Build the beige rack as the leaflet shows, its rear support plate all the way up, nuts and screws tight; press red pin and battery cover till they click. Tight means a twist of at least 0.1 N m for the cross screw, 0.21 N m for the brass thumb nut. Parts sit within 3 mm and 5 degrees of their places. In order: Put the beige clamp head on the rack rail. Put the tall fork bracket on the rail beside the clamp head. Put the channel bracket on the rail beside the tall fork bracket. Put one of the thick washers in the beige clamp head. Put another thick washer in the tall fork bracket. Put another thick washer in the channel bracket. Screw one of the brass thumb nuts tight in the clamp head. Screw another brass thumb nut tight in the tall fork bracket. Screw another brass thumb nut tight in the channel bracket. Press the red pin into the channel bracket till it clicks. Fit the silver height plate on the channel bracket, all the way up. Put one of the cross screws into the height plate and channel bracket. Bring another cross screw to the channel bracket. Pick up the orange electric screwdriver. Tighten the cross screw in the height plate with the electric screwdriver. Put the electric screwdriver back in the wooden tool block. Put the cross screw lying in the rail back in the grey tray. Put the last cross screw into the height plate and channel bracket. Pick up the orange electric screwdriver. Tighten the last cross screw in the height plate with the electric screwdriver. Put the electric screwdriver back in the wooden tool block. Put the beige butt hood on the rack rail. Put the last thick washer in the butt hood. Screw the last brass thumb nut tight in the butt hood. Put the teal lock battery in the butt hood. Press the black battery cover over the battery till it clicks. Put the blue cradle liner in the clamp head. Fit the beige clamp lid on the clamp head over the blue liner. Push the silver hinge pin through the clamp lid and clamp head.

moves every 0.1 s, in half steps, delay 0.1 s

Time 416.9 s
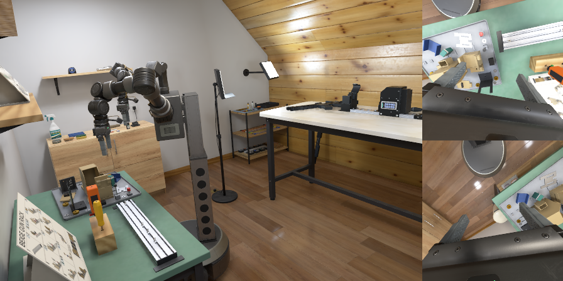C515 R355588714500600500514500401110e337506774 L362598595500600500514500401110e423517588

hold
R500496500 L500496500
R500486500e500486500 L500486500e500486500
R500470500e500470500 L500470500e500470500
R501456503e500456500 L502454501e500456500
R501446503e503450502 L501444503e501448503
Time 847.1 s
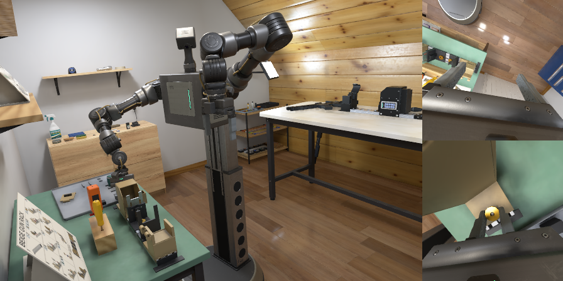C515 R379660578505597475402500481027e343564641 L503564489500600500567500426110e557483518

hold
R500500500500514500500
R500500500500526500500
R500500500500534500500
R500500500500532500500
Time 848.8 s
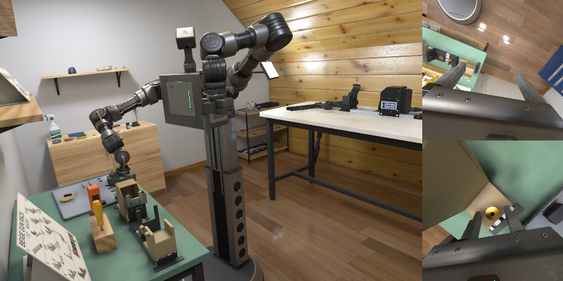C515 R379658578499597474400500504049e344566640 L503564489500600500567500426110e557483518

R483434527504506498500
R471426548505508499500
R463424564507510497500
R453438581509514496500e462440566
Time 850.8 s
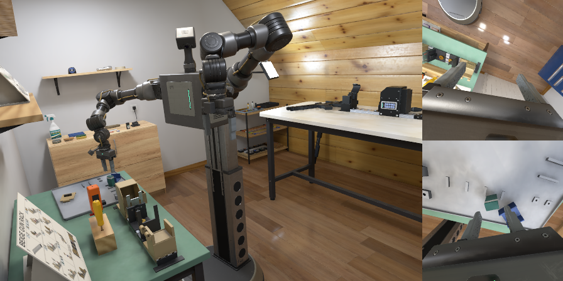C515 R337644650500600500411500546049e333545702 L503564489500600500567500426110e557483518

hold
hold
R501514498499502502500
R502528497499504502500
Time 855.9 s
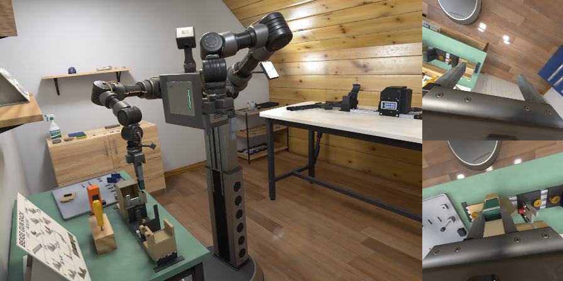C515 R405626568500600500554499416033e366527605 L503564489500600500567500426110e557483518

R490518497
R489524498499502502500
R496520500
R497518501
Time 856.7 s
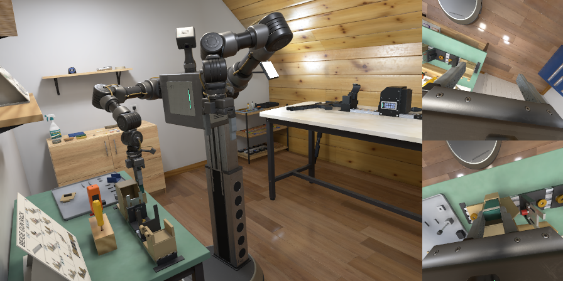C515 R404632568499600499553500415033e367532605 L503564489500600500567500426110e557483518

hold
R498518499
R498536499
R500548500
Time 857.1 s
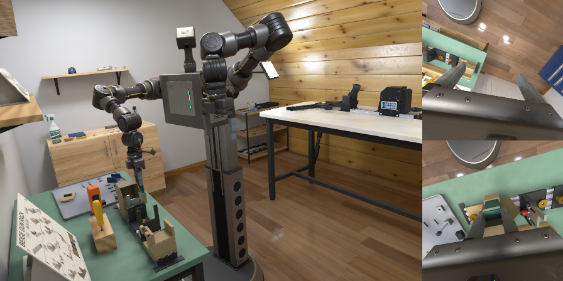C515 R404634568499600499553500415033e367532605 L503564489500600500567500426110e557483518

R500546500
R500538500
R500528500
hold
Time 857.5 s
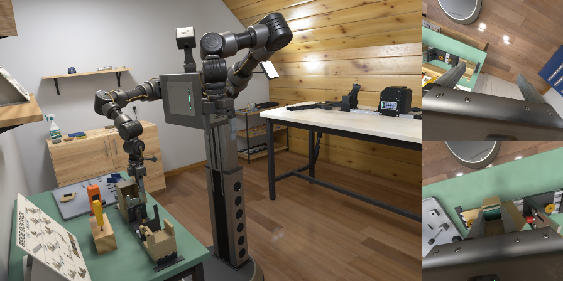C515 R404642567499600499553500415033e368539604 L503564489500600500567500426110e557483518

hold
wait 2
R500502500498500499524
R500496500
R500482500
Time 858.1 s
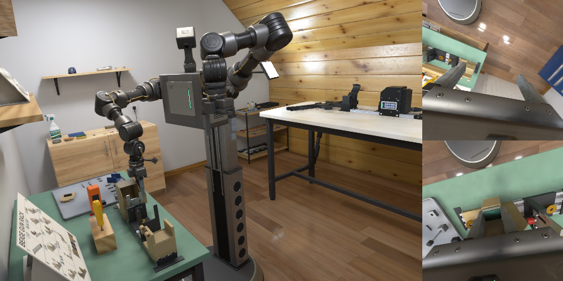C515 R404643567499600499553500415033e368540604 L503564489500600500567500426110e557483518

R500462500500500500500
R499436502
R499414502
R493396503500506500500
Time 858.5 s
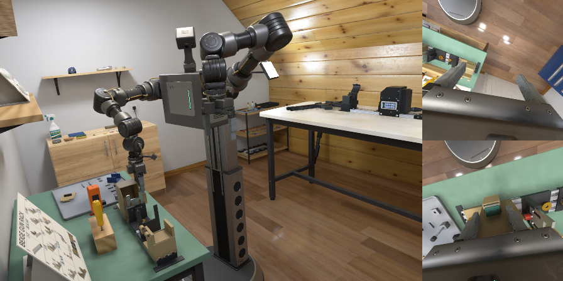C515 R404637567499600498553499415057e367535604 L503564489500600500567500426110e557483518

R482392506500514500500
R455408517501534498500
R425434527501554498500
R403476537501568498500
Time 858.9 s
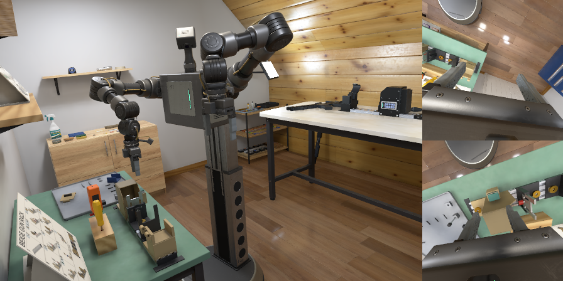C515 R400618569499600498545499410057e363521609 L503564489500600500567500426110e557483518

R396510540501574498500
R396530540501576498500e443524563
R398536536501576498500
R404544535501572498500
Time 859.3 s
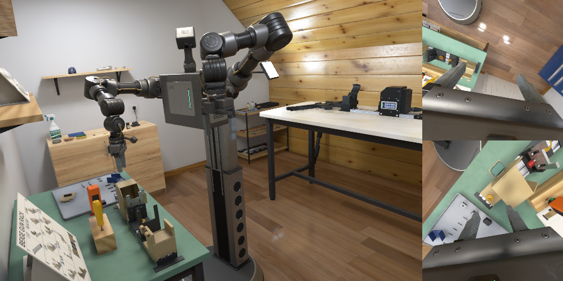C515 R381617576500600499498499400057e351522622 L503564489500600500567500426110e557483518

R408556536500568500500
R420572531502560501500
R427588528502554501500
R433598525500550500500
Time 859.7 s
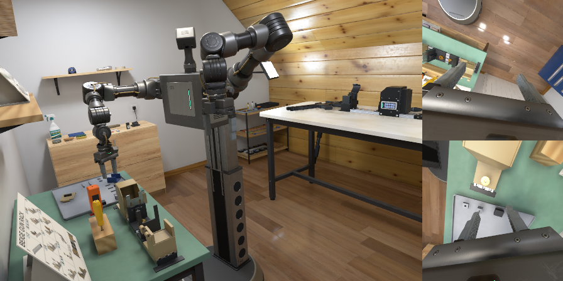C515 R364627582500600500454500411057e343530633 L503564489500600500567500426110e557483518

R434596523500548500500
R439592524500546500500
R443584521499542502500
R455570517499534502500
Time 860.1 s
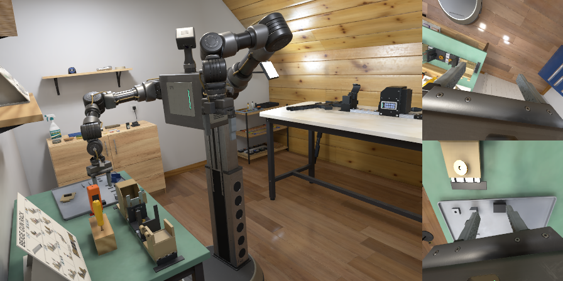C515 R351645587501600501427501431057e340544637 L503564489500600500567500426110e557483518

R464552513499526502500
R480528506
R491510504499506502500
hold
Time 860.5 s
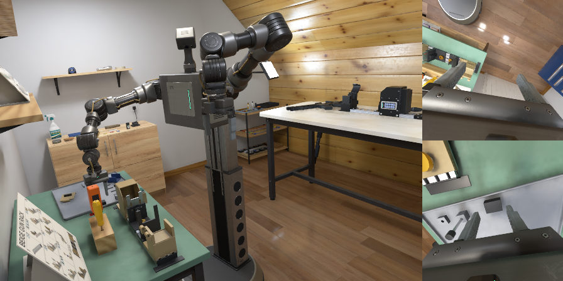C515 R343656590500600500416500446057e340552640 L503564489500600500567500426110e557483518

R502500501500500500500
hold
hold
R501512498
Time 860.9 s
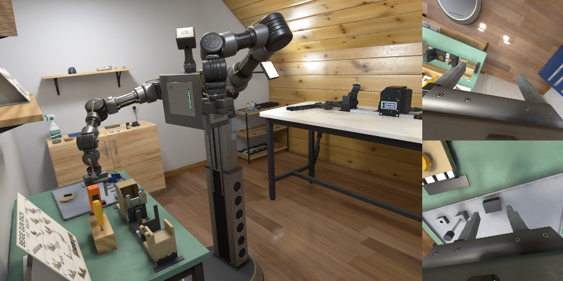C515 R343656590500600500416500446057e340552640 L503564489500600500567500426110e557483518

R502526497500498500500
R504538498498496499500
R501540498
R500536500
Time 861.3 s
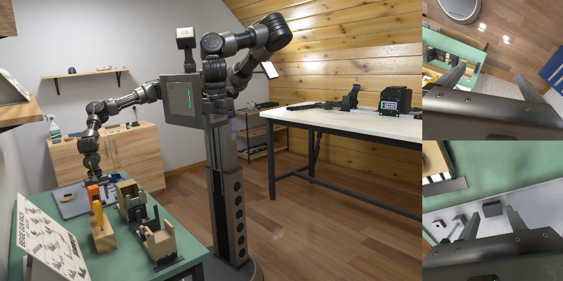C515 R344661589500600500417500445057e342555639 L503564489500600500567500426110e557483518

R500528500
R500516500
hold
R500500500
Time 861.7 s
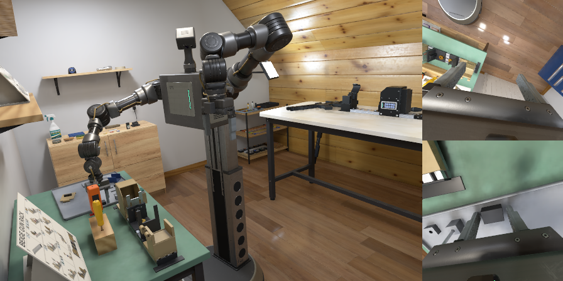C515 R344666589500600500417500444057e343559638 L503564489500600500567500426110e557483518

hold
hold
R500500500500500500473
hold
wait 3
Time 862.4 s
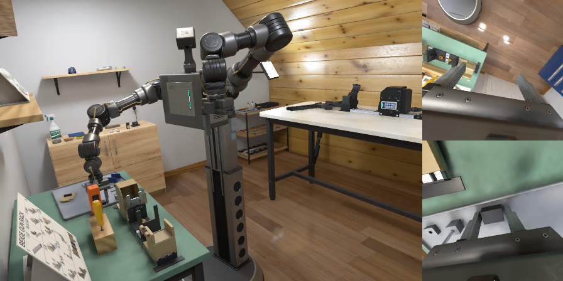C515 R344666589500600500417500444043e343559638 L503564489500600500567500426110e557483518

hold
R500490500
R500472500
R505448499500494500500
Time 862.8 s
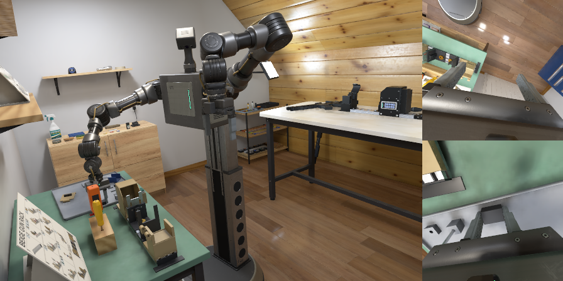C515 R344665589500600500417500444041e343559638 L503564489500600500567500426110e557483518

R518428494500486500500
R535412489500474500500
R553406483501464498500
R563404477503454499500
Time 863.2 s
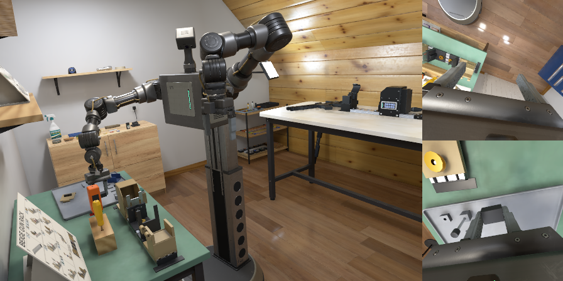C515 R348651588500600499424499435041e340550639 L503564489500600500567500426110e557483518

R567404475503452499500e511426467
R568404476500450500500e514420469
R567404478500450500500e520424468
R573410476501448498500
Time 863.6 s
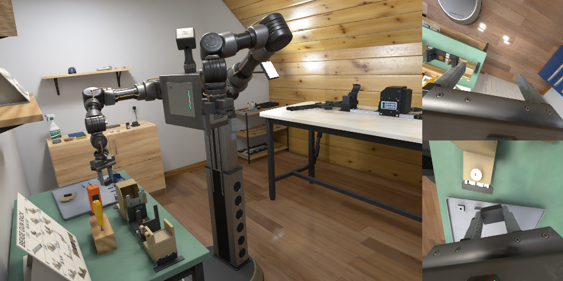C515 R361633583500600499448499415041e342536634 L503564489500600500567500426110e557483518

R578420472501444498500
R587436469501438498500
R596448465500430500500
R603460465502426501500
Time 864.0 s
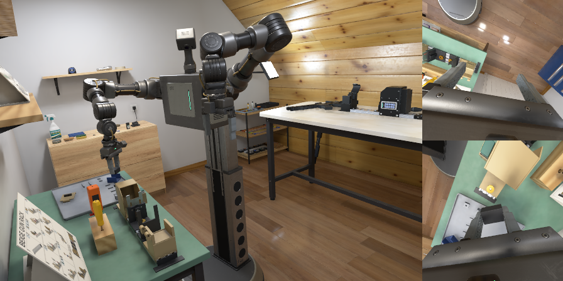C515 R374619579500600500479500402041e347524627 L503564489500600500567500426110e556483518

R604466463500424500500
R601488465501428498500
R595518467501430498500
R576556476500444500500
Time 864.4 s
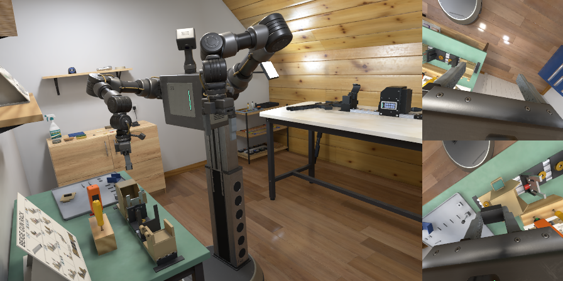C515 R394613571500600500528500404041e359518614 L503564489500600500567500426110e556483518

R549580485498464499500
R521586492498484499500
R505574499
R500548500
